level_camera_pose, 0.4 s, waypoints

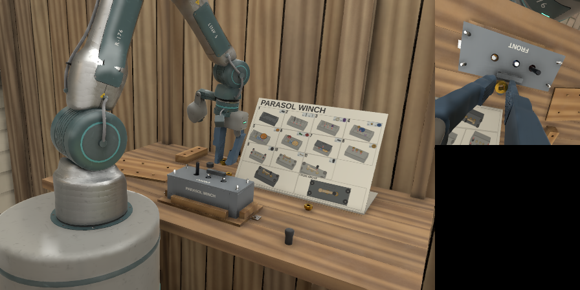R 21 337 1059, -8 100 6, -85 -10 52, 23. Base. Camera 465, 1 27 96, 100 -4 0
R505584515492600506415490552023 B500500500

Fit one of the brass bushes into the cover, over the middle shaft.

R496579511491599506415490552018
